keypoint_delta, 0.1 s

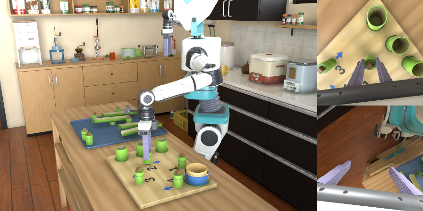R 61 282 2171, 0 100 0, -23 0 -97, 128. L -56 594 1222, 0 100 0, 14 0 99, 34. Base. Camera 656, 0 29 96, 100 1 0

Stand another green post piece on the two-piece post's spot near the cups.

R500500500 L500510500499500492501500508 B500500500
